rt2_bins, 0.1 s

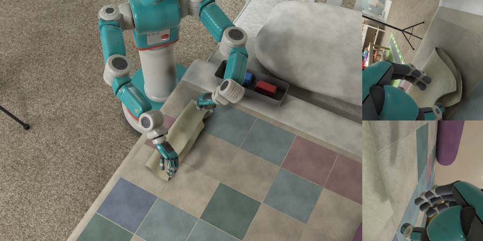R 634 -97 42, 53 -35 -78, 70 69 17, 24, tips 10 14 82, 14 48 83, 3 48 83, -8 48 80, -18 49 72. L 453 79 45, 11 -13 -98, 71 71 -2, 24, tips 10 -14 82, 15 -48 83, 4 -48 82, -6 -27 43, -14 -26 39. Camera 1257 -160 1308, -52 10 -85, 26 97 -5

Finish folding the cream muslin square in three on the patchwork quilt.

0 128 128 131 128 128 128 157 128 128 128 128 128 128 128 128 128 128 128 128 128 128 128 128 128 131 132 126 128 157 128 128 128 128 128 128 128 128 128 128 128 128 128 128 128
